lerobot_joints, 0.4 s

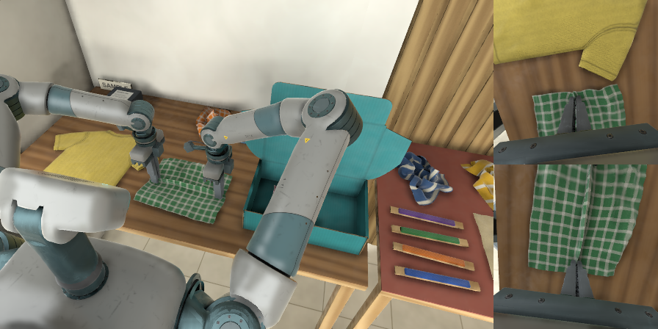R joints 121 17 -126 111 -68 58 -10, 536 -62 13, 1 0 -100, 100 -4 1, 2. L joints 109 37 -111 114 100 -75 -20, 545 166 13, 0 -1 -100, 100 -5 0, 4. Torso joints 530. Base. Camera -126 -287 840, 70 15 -70, 24 -97 3
{"right_j1.pos": 120.6, "right_j2.pos": 17.3, "right_j3.pos": -125.9, "right_j4.pos": 110.6, "right_j5.pos": -68.4, "right_j6.pos": 58.0, "right_j7.pos": -9.7, "right_grip.pos": 2, "left_j1.pos": 109.1, "left_j2.pos": 36.7, "left_j3.pos": -111.2, "left_j4.pos": 113.8, "left_j5.pos": 100.4, "left_j6.pos": -75.0, "left_j7.pos": -19.6, "left_grip.pos": 3, "t1.pos": 530.0, "forward.pos": 0.0, "left.pos": 0.0, "turn_left.pos": 0.0}

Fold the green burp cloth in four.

{"right_j1.pos": 122.1, "right_j2.pos": 17.8, "right_j3.pos": -125.3, "right_j4.pos": 111.6, "right_j5.pos": -68.4, "right_j6.pos": 58.5, "right_j7.pos": -9.0, "right_grip.pos": 0, "left_j1.pos": 110.7, "left_j2.pos": 37.0, "left_j3.pos": -110.6, "left_j4.pos": 115.3, "left_j5.pos": 100.0, "left_j6.pos": -75.7, "left_j7.pos": -18.2, "left_grip.pos": 5, "t1.pos": 529.5, "forward.pos": 0.0, "left.pos": 0.1, "turn_left.pos": 0.0}
